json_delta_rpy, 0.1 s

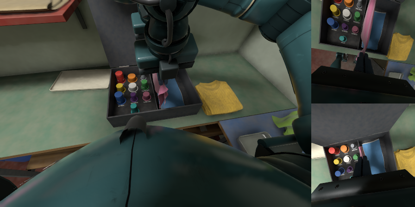R 506 -60 236, 38 -6 -92, 2 -100 8, 2. L 329 -63 240, 28 -6 -96, 1 -100 7, 2. Base. Head -8 55. Camera 101 -10 458, 57 -8 -82, -14 -99 0

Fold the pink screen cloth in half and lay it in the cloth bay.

{"right": {"position": {"x": 7.1, "y": -12.9, "z": -0.4}, "rotation": {"roll": -0.4, "pitch": 0.0, "yaw": 0.1}, "grip": 0.03}, "left": {"position": {"x": 7.1, "y": -14.0, "z": -0.5}, "rotation": {"roll": -0.4, "pitch": -0.2, "yaw": 0.2}, "grip": 0.04}}
